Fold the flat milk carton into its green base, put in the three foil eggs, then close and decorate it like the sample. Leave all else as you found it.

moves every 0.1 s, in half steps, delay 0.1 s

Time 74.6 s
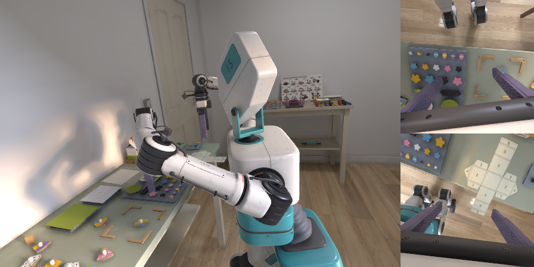C517 R497589527500600500510500599128e564543551 L443609449500600500490500401128e466554379

hold
R500496500 L500496500
R500486500e500486500 L500486500e500486500
R500472500e500470500 L500472500e500470500
R500460500e500460500 L500458500e500460500
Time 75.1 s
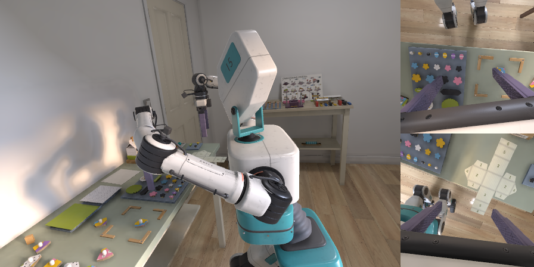C517 R496587527500600500510500599128e564542551 L443606449500600500490500401128e466553379

R500450500e499456498 L500450500e501456502
R500450500e499456498 L500450500e501456502
R500456500e500458500 L500456500e500458500
R500458500e500458500 L500458500e500458500
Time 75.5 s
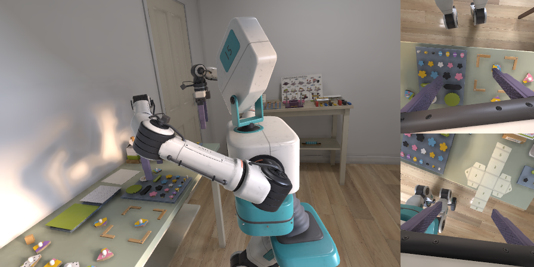C517 R497576527500600500510500599128e564533550 L443596449500600500490500401128e466543379

R500458500e500458500 L500458500e500458500
R500460500e500458500 L500460500e500458500
R500460500e500458500 L500460500e500458500
R500460500e500458500 L500460500e500458500
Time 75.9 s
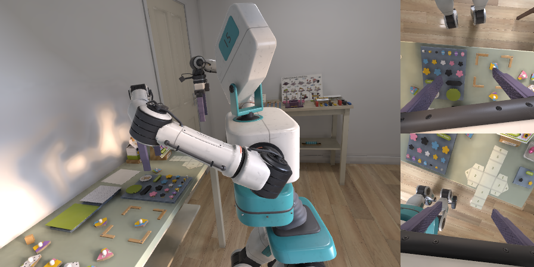C517 R497567527500600500510500599128e564523550 L443587449500600500490500401128e466534379

R500458500e500458500 L500458500e500458500
R500460500e500460500 L500460500e500458500
R500464500e501462502 L500464500e499462498
R500474500e502466504 L500474500e496466497
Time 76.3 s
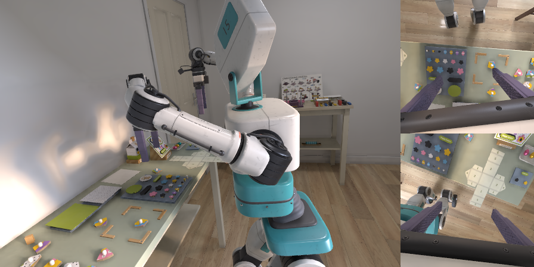C517 R497558527500600500510500599128e564514550 L443578449500600500490500401128e466525379

R500488500 L500488500
hold
hold
hold
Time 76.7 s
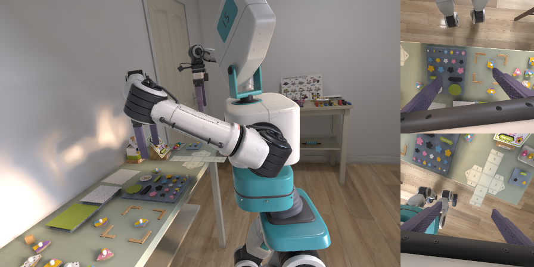C517 R497556527500600500510500599128e565510551 L443576449500600500490500401128e466521379

hold
hold
B500500498
B500500492
B500500486
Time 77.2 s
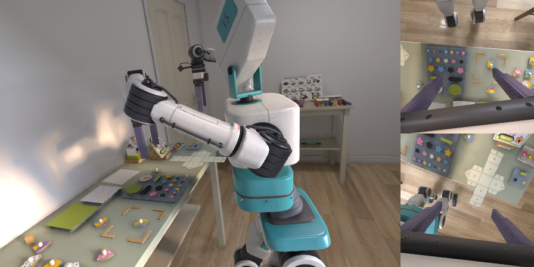C517 R497556527500600500510500599128e565510551 L443576450500600500490500401128e466521379

B500500479
L501498502 B500500473
B500500467
B500500461
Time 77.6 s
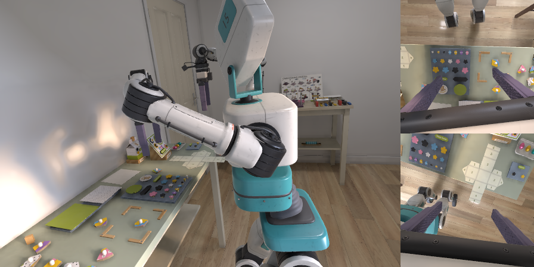C517 R502556530500600500516500599128e572510550 L444576456500600500484500401128e463520384

R503500501 B500500455
B500500450
L501500502 B500500445
B500500440
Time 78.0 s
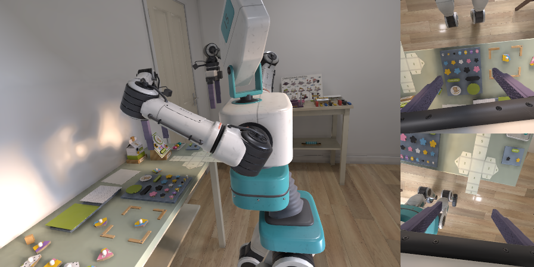C517 R516556536500600500529500596128e587510546 L449575470500600500471500404128e458520397

B500500435
B500500431
B500500428
B500500425
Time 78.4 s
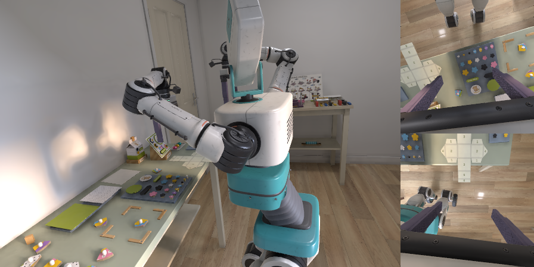C517 R537556541500600500547500588128e609510537 L458575490500600500453500412128e453520416

B500500422
B500500420
B500500418
B500500416
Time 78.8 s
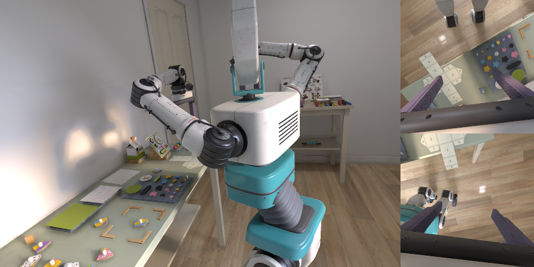C517 R563556542500600500566500575128e632510521 L474575510500600500433500425128e451520440

R502498499 B500500415
B500500415
B500500416
R500500500 B500500417
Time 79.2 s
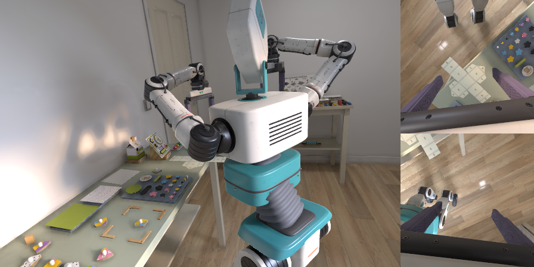C517 R591556535500600500583500555128e652510498 L497575527500600500417500445128e457520465

B500500417
B500500419
R500500500 B500500421
L500500500 B500500424
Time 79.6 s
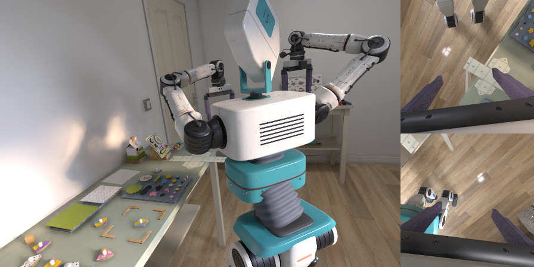C517 R615556522500600500595500533128e665510471 L522575538500600500405500467128e468520488

B500500427
B500500431
B500500434
B500500438
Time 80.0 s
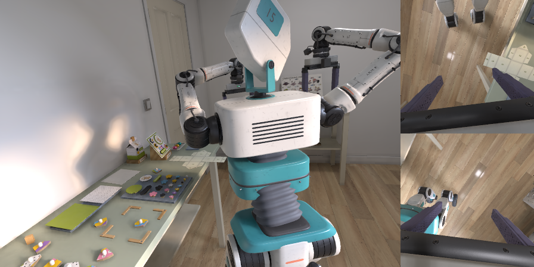C517 R634556506500600500599500511128e671510444 L547575542500600500401500489128e483520505

B500500443
B500500449
R498500501 B500500454
L498500501 B500500459
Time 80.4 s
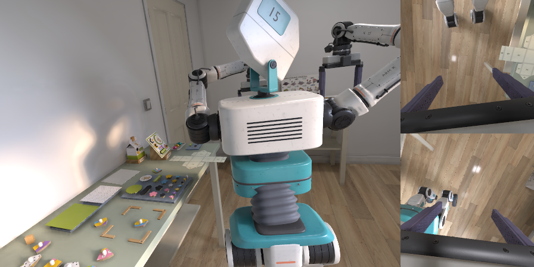C517 R645556490500600500600500493128e671510423 L566575541500600500400500507128e496520516

B500500465
B500500472
B500500478
B500500484
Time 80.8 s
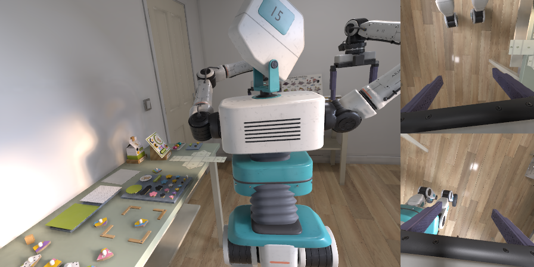C517 R651556480500600500598500482128e670510411 L578575539500600500402500518128e506520522

R499500503 L498500501 B500500490
B501500496
B506500498
B515500497
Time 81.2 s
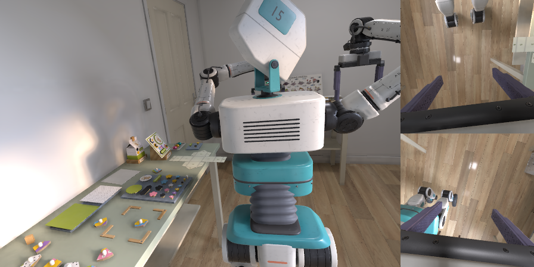C517 R653556477500600500598500479128e669510407 L581575538500600500402500521128e509520524

B525500495
B535500493
B544500491
B551499489
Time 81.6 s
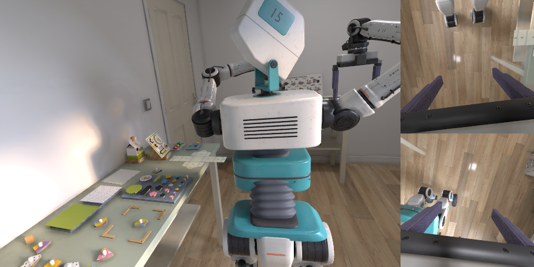C517 R655556485500600500597500478128e670510415 L585575548500600500403500522128e512520534

B557499488
B562499487
B565499487
B567499486
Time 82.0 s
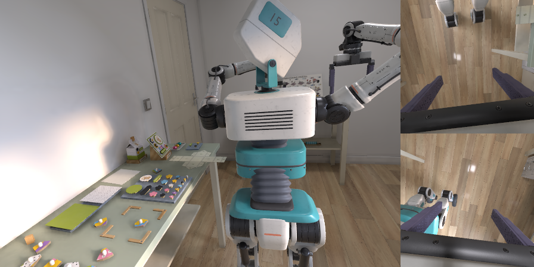C517 R663556505500600500597500474128e675510435 L594575570500600500403500526128e521520559

B568499486
B567499486
B564500487
B560500487
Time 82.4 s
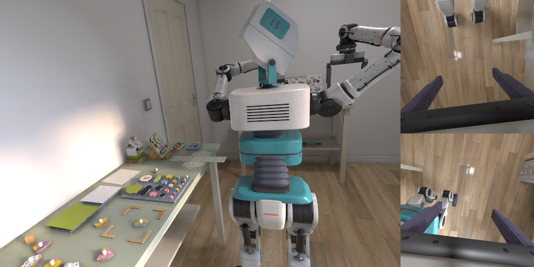C517 R673556529500600500595500470128e682510458 L607575597500600500405500530128e533520589

B555499488
B548499490
B540500492
B531500494
